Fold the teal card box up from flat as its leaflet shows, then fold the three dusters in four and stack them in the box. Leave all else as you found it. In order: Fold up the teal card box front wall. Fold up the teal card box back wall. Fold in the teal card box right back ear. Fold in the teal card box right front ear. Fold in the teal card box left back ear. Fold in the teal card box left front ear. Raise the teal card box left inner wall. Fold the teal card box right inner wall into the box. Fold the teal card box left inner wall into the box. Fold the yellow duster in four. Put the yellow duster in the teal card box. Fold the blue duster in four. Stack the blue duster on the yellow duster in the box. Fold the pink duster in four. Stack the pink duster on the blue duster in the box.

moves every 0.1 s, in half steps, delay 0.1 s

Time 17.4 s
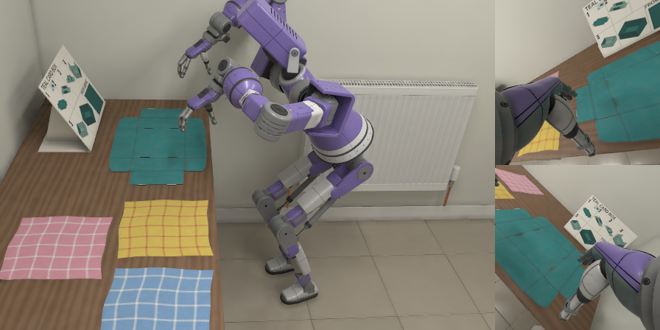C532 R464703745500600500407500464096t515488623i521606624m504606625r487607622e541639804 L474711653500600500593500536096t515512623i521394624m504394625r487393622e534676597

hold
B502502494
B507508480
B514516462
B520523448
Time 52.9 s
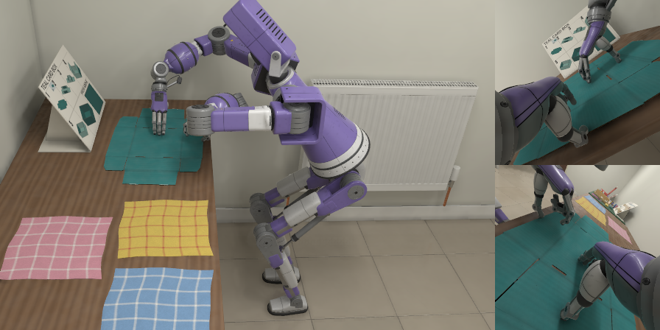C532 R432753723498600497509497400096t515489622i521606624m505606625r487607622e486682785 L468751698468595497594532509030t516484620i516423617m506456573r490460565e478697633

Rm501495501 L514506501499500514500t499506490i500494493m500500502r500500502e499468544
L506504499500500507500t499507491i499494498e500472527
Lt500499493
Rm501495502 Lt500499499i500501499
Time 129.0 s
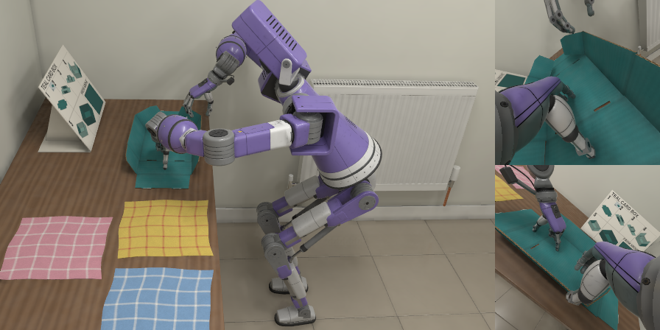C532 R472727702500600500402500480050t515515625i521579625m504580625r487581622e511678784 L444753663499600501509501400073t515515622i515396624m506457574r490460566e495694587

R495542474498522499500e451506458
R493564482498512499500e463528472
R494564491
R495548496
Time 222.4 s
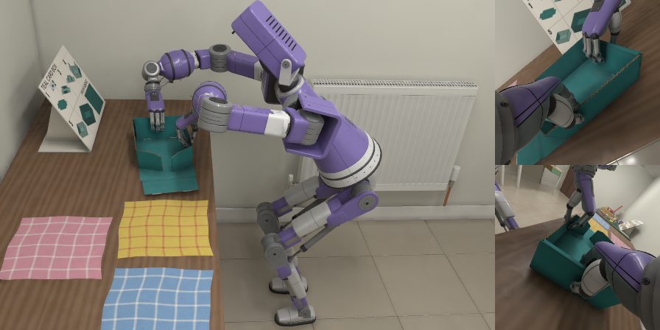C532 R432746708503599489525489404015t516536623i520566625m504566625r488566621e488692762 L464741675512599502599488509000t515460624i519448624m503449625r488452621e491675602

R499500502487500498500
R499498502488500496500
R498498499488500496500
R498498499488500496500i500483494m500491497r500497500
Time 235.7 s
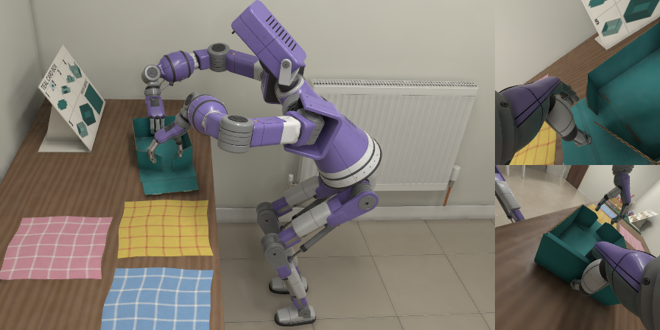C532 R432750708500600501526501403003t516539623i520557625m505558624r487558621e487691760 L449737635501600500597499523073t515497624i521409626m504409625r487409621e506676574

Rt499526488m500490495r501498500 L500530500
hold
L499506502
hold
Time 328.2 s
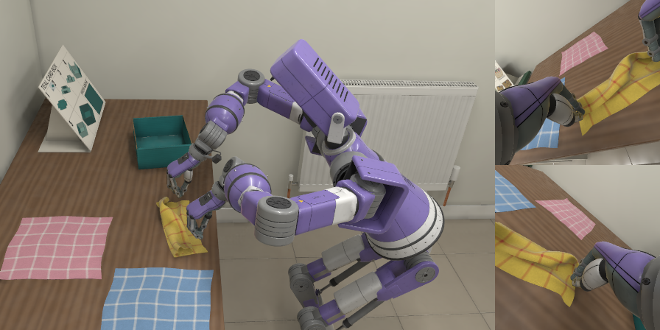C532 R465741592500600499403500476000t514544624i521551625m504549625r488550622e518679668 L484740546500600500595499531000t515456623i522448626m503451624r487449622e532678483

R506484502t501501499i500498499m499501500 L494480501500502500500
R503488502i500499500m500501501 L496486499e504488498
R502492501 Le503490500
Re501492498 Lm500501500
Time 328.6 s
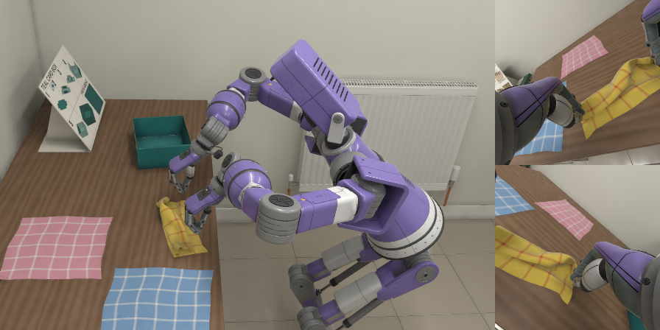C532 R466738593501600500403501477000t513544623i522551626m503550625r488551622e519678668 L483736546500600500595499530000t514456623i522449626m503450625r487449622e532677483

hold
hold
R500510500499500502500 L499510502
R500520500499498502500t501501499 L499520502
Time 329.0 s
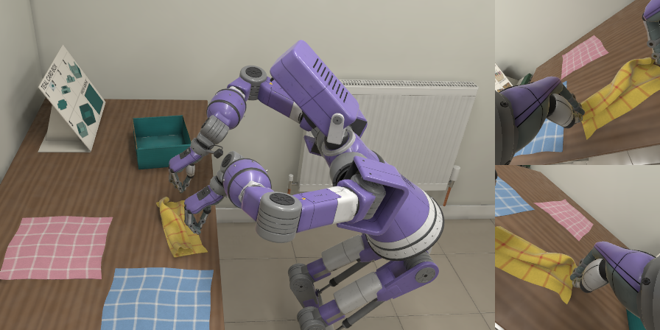C532 R466737593501600500403501477000t514543623i522551626m503550625r488551622e519677668 L483736546500600500595499530000t514457623i522449626m503450625r487449622e532676483

R498532499500496503500 L496534502499502502500
R498538499500494503500 L496542502
R498540499499494502500 L496548502500500503500i500501499
R497540500499494502500 L496544502499500504500
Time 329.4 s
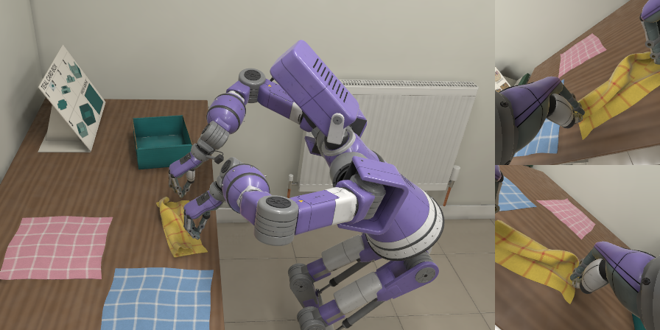C532 R466744593499600500404499473000t514543623i522551626m503550625r488551622e518681669 L482744546500600500596500530000t514457623i522449626m503450625r487449622e531681483

R497532500500496503500 L498536503m501501499e492512507
R498524499499496502500m500500499 L499526502i500502500
R498512499499498502500m500499499 L497514500i500502500
Rt501503500i500496499m500497500r500496500 L500506500m500501500
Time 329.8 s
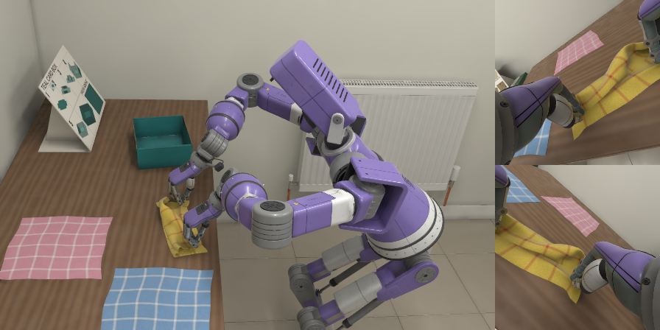C532 R466750592498600499405498470000t514543623i522551626m503550625r488551622e518684669 L481750547498600499596502529000t514456623i522448626m504450625r487449622e529684485

R500500500t502514495i499489495m501494498
Rt504525489i497482492m501491496
Rt505530485i496481491m501490495
R500502500i496482491 L500502500
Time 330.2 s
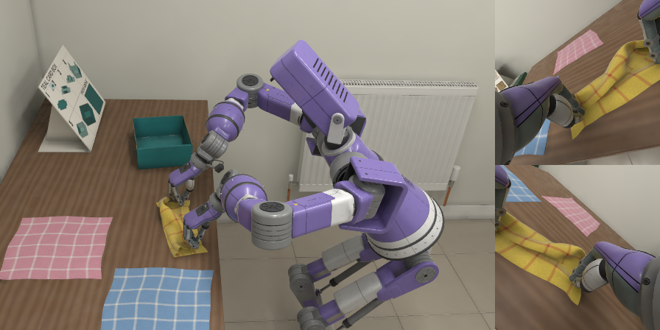C532 R465750592497600499404497470000t513545623i523548625m503549625r488547622e518684669 L481751547498600499596502529000t514456623i522448626m503450625r487449622e529684485

R500504500i497482491m503491495 L500504500
R500506500 L500506500
R500506500 L500506500
R500506500 L500508500
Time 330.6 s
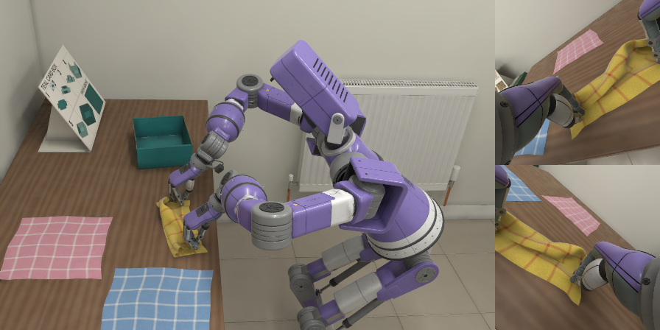C532 R465751592497600499404497471000t512548622i521546624m502549626r488547622e517685669 L481752547498600499596502529000t514456623i522448626m503450625r487449622e529684485

R500506500 L500508500
L500506500
R500504500 L500506500t501496499i499505498m500505499r500504500
R500504500 Lt502484496i498511496m501507498
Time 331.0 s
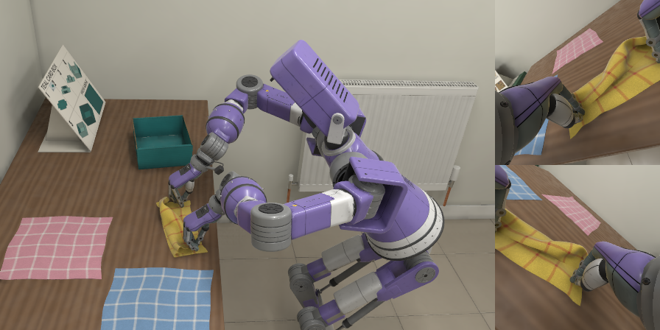C532 R465752592498600499404497471000t512548622i521546624m502549626r488547622e517685669 L481753547498600499596502529000t514456623i522448626m504450625r487449622e529685485

Lt504472490i497518492m501510496
Lt505466485i497521490m502511495
Lt505468484
Li498522489
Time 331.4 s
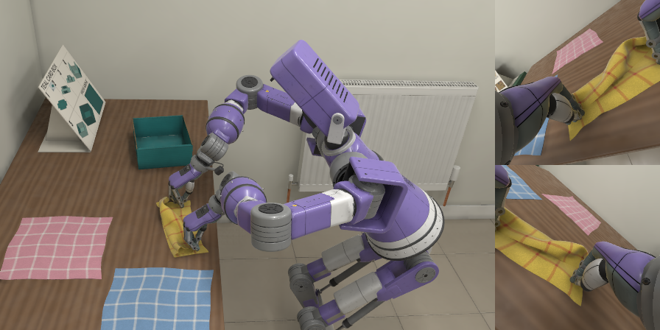C532 R465753592497600499404497471000t512548622i521545624m502549626r488547622e517686669 L481753547498600499596502529000t513452624i521449626m502453625r487453622e529685485

Lt506469484i497522489m503510494
hold
hold
hold
hold
hold
L500504500
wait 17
Rt506524488i498485492r500502500 Lt505473486i496519491m502509495r500499500
R500502500t504504499i500504501m501506500r499512503 L497504498t503495498i498502499m500492502r498484504
R498506499501502498500t501466506i502535506m500534504r497541504 L495506496t500535504i501472504m497463504r498462505
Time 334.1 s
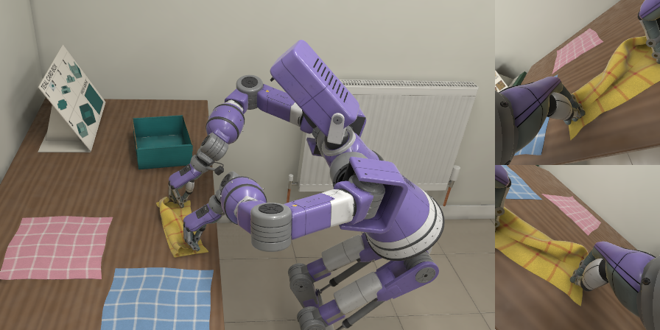C532 R466753592497600499404497471000t512548622i521548625m502551626r487550623e517686669 L481753546498600499596502529000t514450623i522449626m504451625r487449623e529685485

R497508500t502448503i501553501m500548501r498552500 L495506496502502501500t499554502i501453501m498447501r497448500
R497508500500502500500t503449500i500551497m502551498r501539498 L492506497500504500500t499558499i502448497m499451500r502463497
R500512500500502497500t503452492i498532494m503539494r503518497 L491510496t502535495i496462492m504465496
R502510501500504497500t503463490i499515496m503524494r502509497 L492506497501502498500t503519495i497482494m504475493r503491497
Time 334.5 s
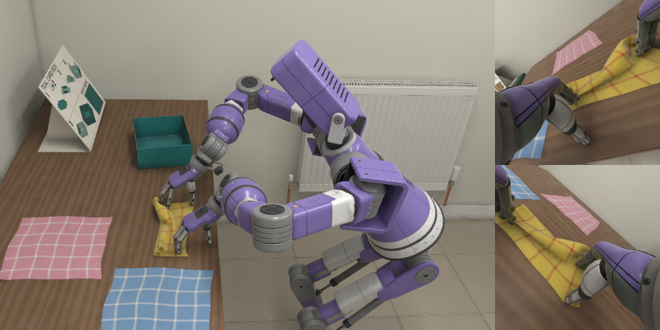C532 R465752592497600499404497472079t515504626i522597627m503600626r486600624e517686668 L480753546497600499596503528087t513503625i524401627m503402627r486400624e530685484

R499506502500504500500t501478492i499507497 L494502498501502498500t502508498i498495499m503482494r501494498
Rt499501500m500503499 L493502500500504500500t501504499i500502501m500495498
R498500499500502500500t499510504i500501500m499495502 L493502500500504500500t500499501m498508503
R500502500500504500500t499511505i501501500m499492503 L494504498500504500500t500497501m498511504
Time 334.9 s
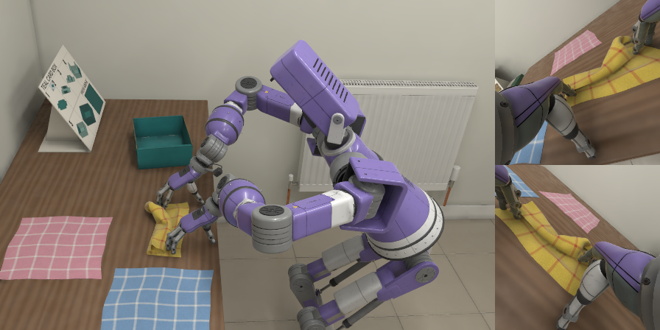C532 R465754592498600499403498474096t515482621i521605624m505614623r488607621e517686668 L478754546498600500597502525096t515515622i521393624m505386623r488393622e530686484

R500504500m499492503 L494504498
R499506502500504500500 L494508498500502500500t500497501m500505501
Rm499495501 L493508500500504500500m500504501
R499508502501504498500m499494501 L494508498m500503501
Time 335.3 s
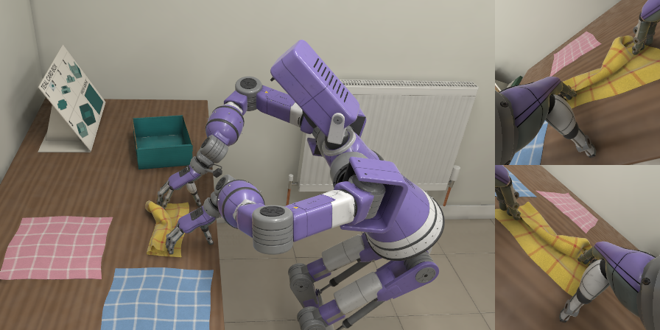C532 R465754592497600499403497477096t515487623i521606624m505609625r488607621e516687667 L477754545497600500597503523096t515514623i521394624m504393624r488393622e530686483

Rt500502501 L494508498500502497500t500497501m500503501
Rm499494502 L493508500500504497500m501502501
R499506502500504497500 L493508500
L493508500501504498500m501500501
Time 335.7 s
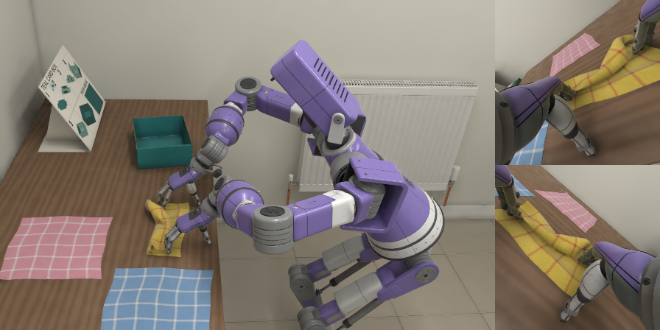C532 R465753592497600499403497478096t515487623i521606624m504608625r488607621e516687667 L476753545497600499598503521096t515513623i521394624m504395625r488393622e530686483

R499508502501504498500t501502501m499495501 L494508498t499497501m501499501
R498508503501504498500m499495501 L494506498
R499508502500504497500 L493508500500504497500m500498501
R499508502500504497500 L493508500
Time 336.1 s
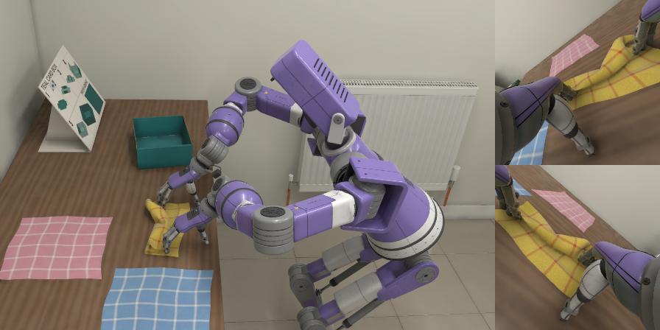C532 R464753593497600499402497481096t515488623i521606624m504605625r488607621e516687667 L474753545497600499598504519096t515512623i521394624m504395626r488393622e530686483

R499508502 L493508500502504497500
R499508502500504497500 L493506500
R499508502 L493508500500502497500t501499500
R498508503502504497500t500501500m499498501 L493508500500504497500
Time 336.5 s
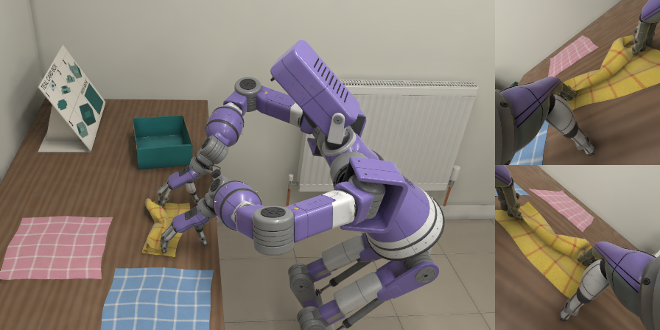C532 R464753593497600499402496482096t515488623i521606624m504605625r488607621e516687666 L473753545497600500598503517096t515511623i521394624m504394626r488393622e530686483

R499508504502504497500 L494506501m500499500
R498508503500504497500 L493508500501504498500
R498508503500504497500m499499500 L493508500t500501500
R498508503500504497500 L493506500500502497500m501500500
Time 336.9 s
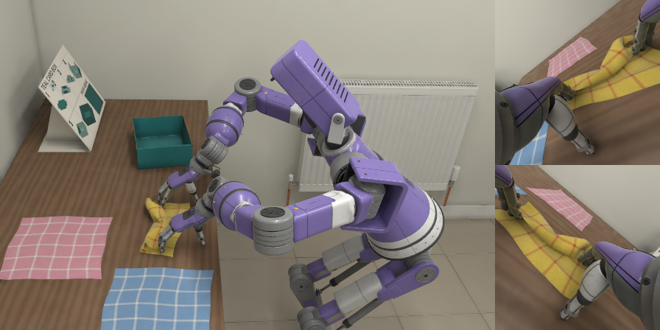C532 R464753593497600499401496485096t515489623i521606624m504605626r488607621e516687666 L471753545496600500599504515096t515512623i521394624m504393626r488393622e530686483

R500508503500504497500 L493506500500504497500
R499506504500504497500m498500501 L493508500
R498506503501504496500 L494508501501504498500
R498508503502504497500 L494506501
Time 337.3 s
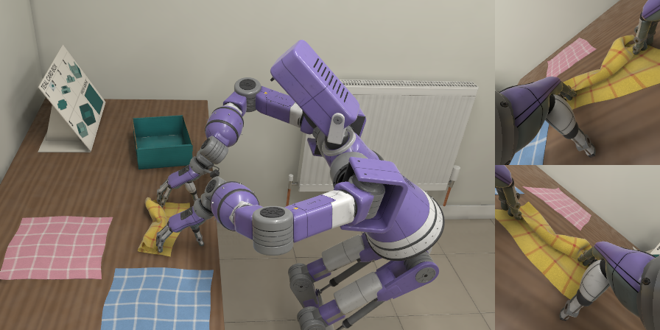C532 R464753593497600499401497487096t515489623i521606624m503606626r488607621e516687666 L470753545497600499599503512096t515513623i521394624m504393625r488393622e530686483

R498508503501504498500m499500500 L493506500t500498500
R499508504500504497500t500499500 L492508501501504498500m500500499
R499508504500504497500m500500501 L493508502
R498508503500504497500m500499500 L494506501500504497500
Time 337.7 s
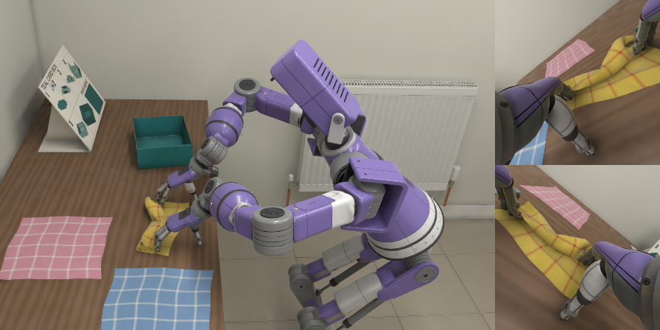C532 R463753594497600499401497489096t515488623i521606624m503606625r488607621e515687666 L469754545497600500599503510096t515512622i521394624m504393625r488393622e530687483

Rm500499500 L496506499500502497500t500497501m500500501
hold
R500506503 Lt501497501
Lt501497501
Rm500500501
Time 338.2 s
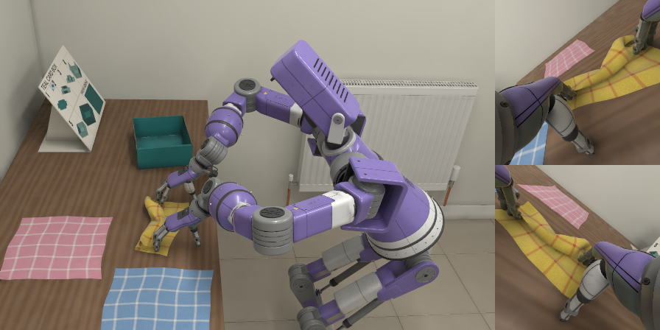C532 R463753594497600499401497490096t515487623i521606624m504607625r488607621e515687666 L468753545497600500600503509096t515510623i521394624m504394625r488393622e530687483

Lt501497500
hold
Rt500501500m500499500 L500508500
hold
Lt500499500m500500501
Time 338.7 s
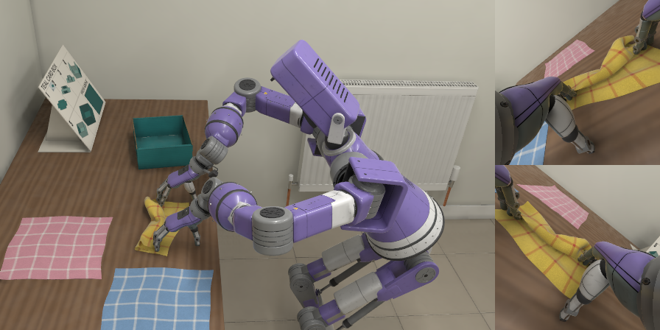C532 R463753594497600499401497490096t515488623i521606624m504607625r488607621e515687666 L468753545497600500600503509096t516509623i521394624m504394625r488393622e530687483

hold
Rt499501500
hold
hold
Rt500501500
Rt500502500 Lm500499500
Rm500499501
Rt501502500
Rt501503501
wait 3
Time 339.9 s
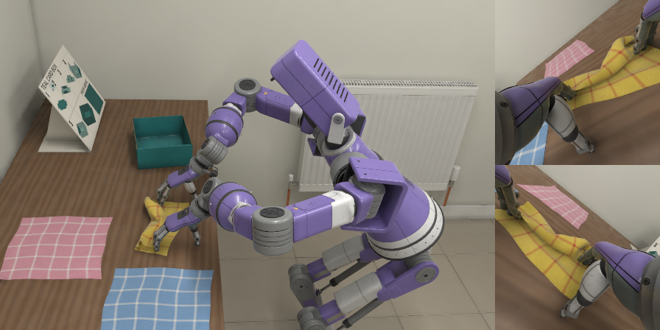C532 R463753594497600499401497490096t515492623i521606624m504607625r488607621e515687666 L468753545497600500599503510096t516509623i521394624m504393625r488393622e530687483

hold
hold
Rm499498500
Lt499499500
hold
Rt500501500
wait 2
Lm500501500
Rt500507503i500498501m500496501r500497500 Lt499492504i500502501m500503500r500502500
R503500502501502498500t500513502i500492501m500491500r500492500 L502500501t500485502i500508501m500508500r500508500
R506492502502504497500t500514501i500489501m500487500r500488500 L504492501500502497500t500483501i500512501m500512500r500512500
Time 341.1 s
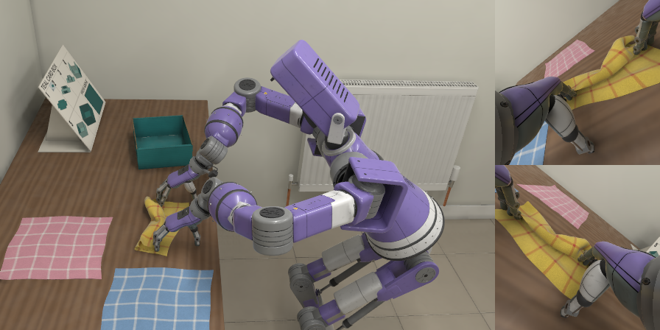C532 R463753594497600499401497490096t515493625i521604625m504605625r488604622e515687666 L468753546497600500600503510096t515508624i520395625m504394625r488395622e530687483

R502486501t499508499i500487500m500488500r500488500 L502486501500504497500t500489500i501512500m500512500r500512500
R496482499i500489500m500488500r500488500 L496484502t500492499i501512500m500512500r500512500
R492488501500502500500t500499498i500488500m500488500r500488500 L492488501500502500500t500490500i500512500m500512500r500512500
R490494500t500501498i500488500m500488500r500488500 L490494500500504503500t500486500i500513500m500512500r500512500
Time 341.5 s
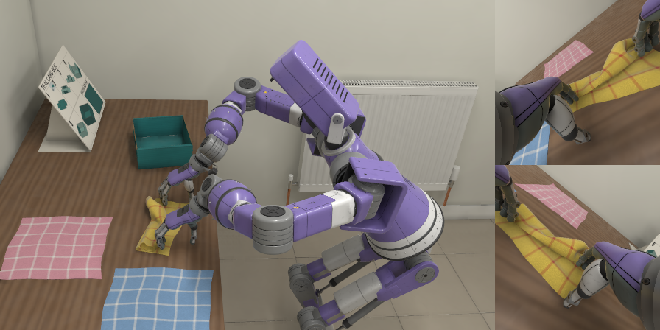C532 R464751594499600500400499492070t515505626i521589625m504591625r488590621e515686665 L468751546499600500600501508068t515492624i521410625m504408625r488409622e530685483

R491498498499502502500t500508499i500488500m500488500r500488500 L490498500t500488500i500512500m500512500r500512500
R491500498t500511500i500488500m500488500r500488500 L493500500t500491500i500512500m500512500r500512500
R492500501t500512500i500488500m500488500r500488500 L494500501500502500500t500492500i500512500m500512500r500512500
R493500500500502503500t500511500i500487500m500488500r500488500 L493500500499504502500t500491500i500512500m500512500r500512500
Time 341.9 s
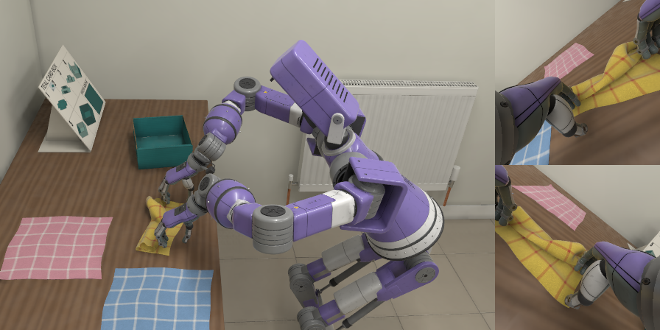C532 R461750594498600500400498493045t515513624i521572626m504573625r488573622e515686665 L466750546498600500600502506035t515477624i521428625m504426625r488427622e530685483

R491500498t500511500i500492500m500489500r500489500 L492500501t500490500i500510500m500512500r500511500
R491500498t500511500i500494500m500495500r500495500 L492500501500502503500t500497500i500505500m500505500r500505500
R491500498499502502500t500511500i500497500m500496500r500497500 L493500500500504503500t500497500i500503500m500505500r500504500
R493500500t500502499i500497499 L493500500t500496498i500503499m500502499
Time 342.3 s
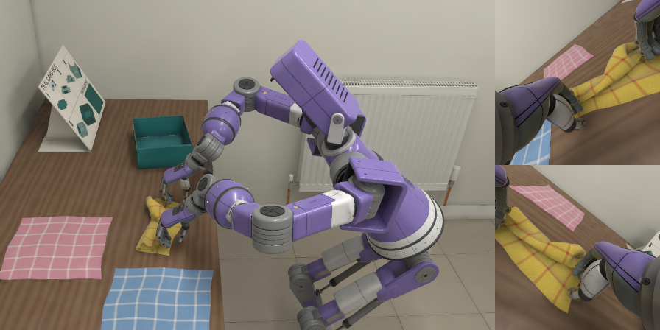C532 R460750594497600500400497494022t515525625i521562626m504561625r488561622e515686664 L465750546497600500600503504014t515468625i521439625m504438625r488438622e530686484

R493500500500502503500t501510497i499492498m500495499 L493500500500502503500t500499500i500501500m500502500
R493500500t500504500i500499500m500499500 L493500500500502503500t500496499i500503499
R491500498500502503500t500502501i500502501m500501500 L493500500500504503500t501491497i500506498m500503499
R491500498500502503500i500503501 L493500500t499500500i499500500m500501500
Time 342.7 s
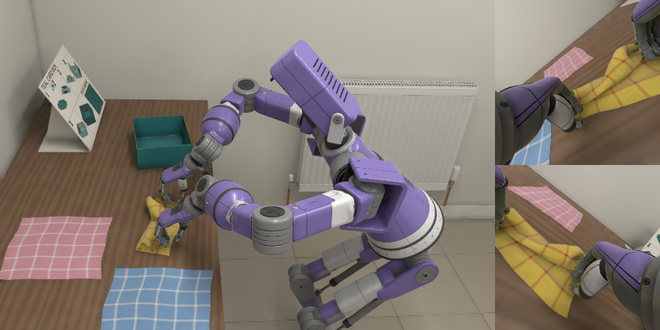C532 R458750594495600500400495496007t516534623i521556625m504558625r488560622e514686663 L463750546495600500600505502010t515466624i521441625m504440625r488440622e530686483

R493500500500502503500t500501500i500502500 L493500500500502503500t499504501i500497501
R493500500500502503500t500501500 L493500500500502503500
R493500500499502504500 L491500498499504504500t500502501m500499500
R493500500 L491500498
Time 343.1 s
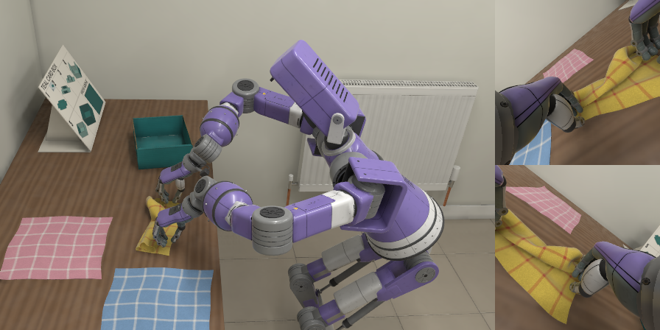C532 R456750594493600500400493497011t515534624i521560625m504560625r488560622e514687663 L461750546493600500600507500010t515466624i521441625m504441625r488440622e530687483

R493500500500502503500 L494500498500502503500
R491500498499502504500 L494500498502502504500
R491500498499502504500 L494500498501504506500
R491500498499502504500 L493500500
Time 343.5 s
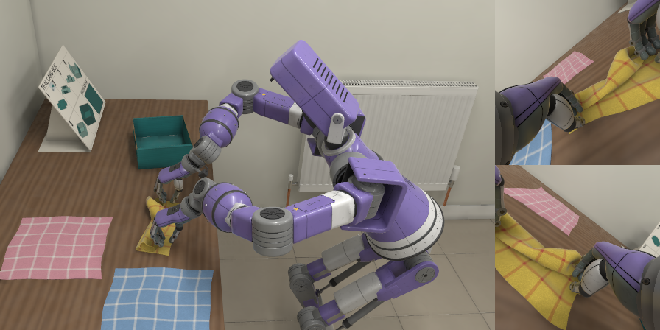C532 R454750593490600500401490499011t515534624i521560625m504560625r488560622e513687662 L460750545490599501599510498010t515466624i521441625m504441625r488440622e530687483

R493500500501502506500 L493500500499502504500
R493502500e498496496 L493502500499502504500
R494504498501500506500e498494493 L494504498501504506500e501496498
R492504497501502506500e496502492 L494506498
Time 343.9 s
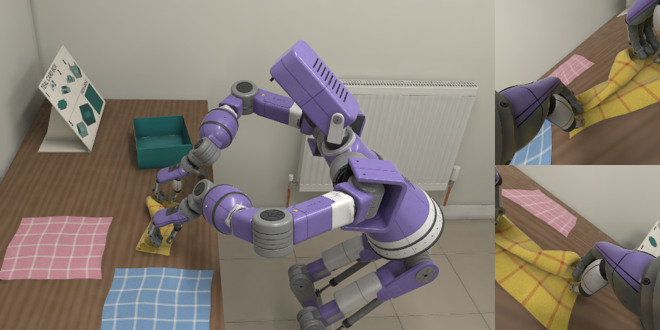C532 R452750593487599500401487500011t515534624i521560625m504560625r488560622e513687661 L458750545487599500599513495010t515466624i521441625m504441625r488440622e531688483

R492506497499502504500 L491504498501502506500
R491506498499502504500 L493506500501502506500
R493504500501502506500 L494504498501504506500
R493506500501502506500 L494504498501504506500
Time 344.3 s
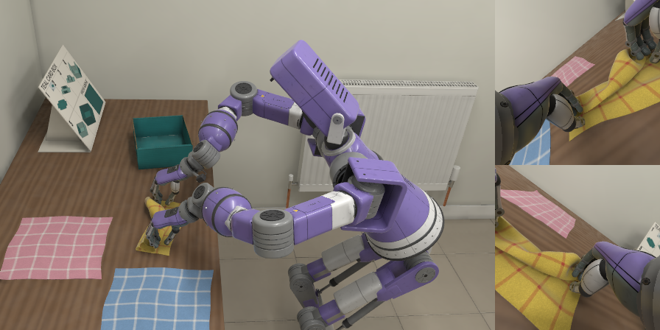C532 R451751593483599500401483501011t515534624i521560625m504560625r488560622e512688660 L456751545483599501598517494010t515466624i521441625m504441625r488440622e531688482

L496504499
hold
hold
hold
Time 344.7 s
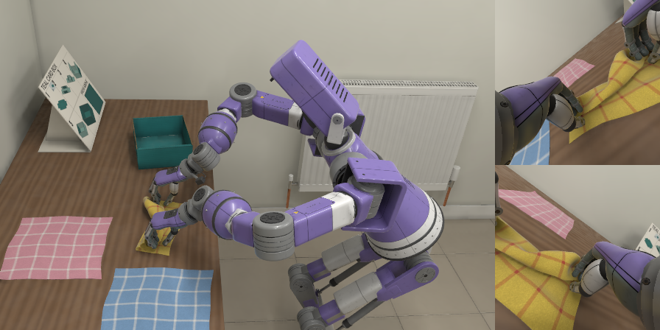C532 R450752593481598501402481502011t515534624i521560625m504560625r488560622e512689660 L456752545481598502598519492010t515466624i521441625m504441625r488440622e531689482

R501504498499500504500 L501504498499500504500
R503508500498498509500 L501508498500500507500
R503510500498498509500 L501510498500500507500
R502510501 L500510500501500506500
